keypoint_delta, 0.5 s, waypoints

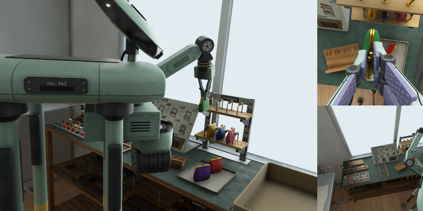R 236 204 1158, 15 96 25, 85 0 -52, 8. Base. Camera 1354, 1 23 97, 100 -6 0

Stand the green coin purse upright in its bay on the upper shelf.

R509536513505500497497500502
